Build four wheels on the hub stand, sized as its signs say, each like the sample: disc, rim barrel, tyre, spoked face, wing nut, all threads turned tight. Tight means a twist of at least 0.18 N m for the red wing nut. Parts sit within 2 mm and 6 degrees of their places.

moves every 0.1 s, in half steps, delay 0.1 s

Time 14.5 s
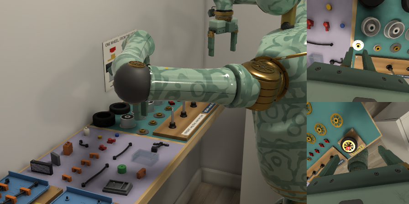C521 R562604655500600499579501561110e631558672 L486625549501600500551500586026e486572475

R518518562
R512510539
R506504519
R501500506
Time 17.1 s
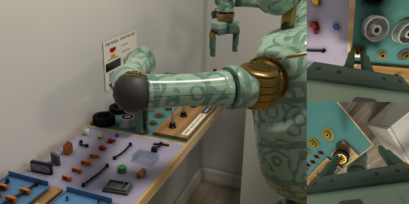C521 R566608667500600501581500558110e638562673 L487637549501600500552500586017e485578476

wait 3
L500492500
L502478500
L510456499
L520438500
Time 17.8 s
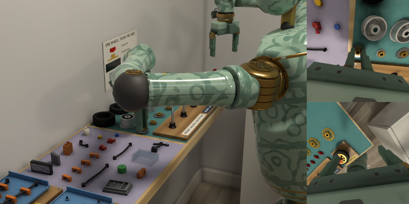C521 R566608667500600501581500558110e638562673 L487634549501600500551500586017e485577476

L536426502
L553424505
L567430507
L573442509
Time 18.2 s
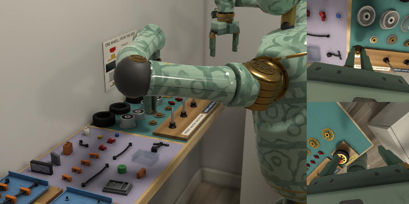C521 R566608667500600501581500558110e638562673 L495619550500600500551500586017e486569477

L569462507
L557482504500500500500
L537500504
L518512502
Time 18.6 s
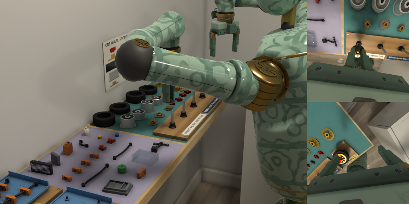C521 R566608667500600501581500558110e638562673 L508613551500600500551500586017e487561481

hold
L502504500
hold
hold
L502508500
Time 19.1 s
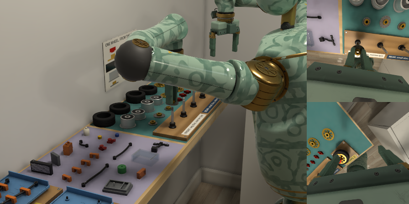C521 R566608667500600501581500558110e638562673 L510614552500600500551500586017e487561482

L502516498
L502522498
L502526498
L502536500
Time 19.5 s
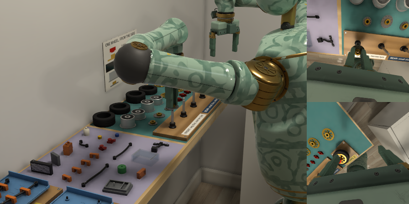C521 R566608667500600501581500558110e638562673 L510618551500600500551500586017e486563482

L500542500
L500544500
L500542500
L500530500
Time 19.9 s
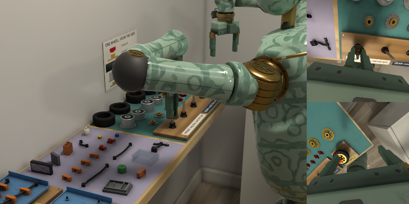C521 R566608667500600501581500558110e638562673 L510627551500600500551500586017e485568483

L500520500
hold
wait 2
L500500500
hold
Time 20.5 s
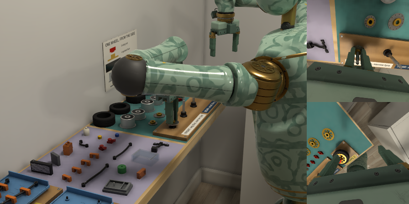C521 R566608667500600501581500558110e638562673 L510630551500600500551500586017e484571483

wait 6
L500500500500500500510
hold
hold
hold
L502496500
L502488500
